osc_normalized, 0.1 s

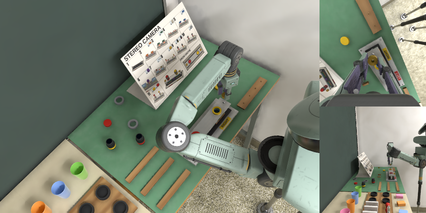R 472 -271 956, 0 0 -100, -69 72 0, 25. Base. Camera 323 447 2007, 30 -45 -84, -91 -40 -11

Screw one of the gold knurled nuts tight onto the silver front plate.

[0.001, -0.002, -0.058, 0.000, 0.000, 0.000, 0.74, 0.000, 0.000, 0.000]
